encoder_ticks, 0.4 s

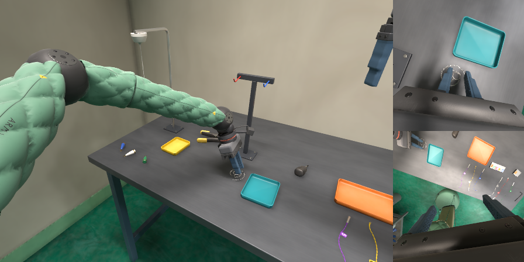R joints -4 123 31 122 -50 91 -137, 521 -374 1316, 0 0 -100, 0 -100 0, 110. L joints 104 8 -123 80 -41 53 -68, 804 -173 892, -22 -36 -91, -90 44 4, 28. Torso joints 636. Camera 153 -6 1421, 87 -1 -49, -1 -100 0
2002,3445,2399,3434,1485,3089,486,110,3235,2142,647,2955,1577,2649,1274,28,636

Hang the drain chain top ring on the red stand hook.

2002,3445,2399,3434,1485,3089,486,110,3230,2141,649,2950,1575,2657,1260,28,636
